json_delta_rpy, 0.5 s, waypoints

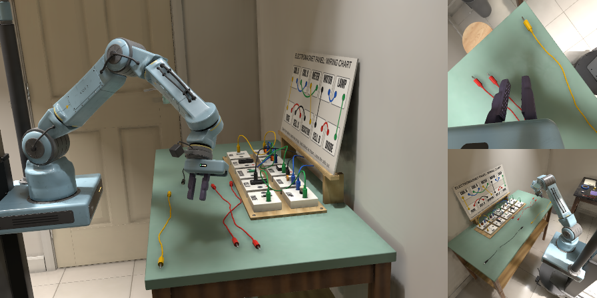R 501 -417 919, -24 -48 -84, -89 45 0, 21. Base. Camera 468 -1476 1304, 11 96 -25, 99 -12 -6

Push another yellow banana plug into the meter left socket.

{"arm": {"position": {"x": -98.2, "y": -96.8, "z": -72.5}, "rotation": {"roll": -19.4, "pitch": 9.2, "yaw": 21.9}}}
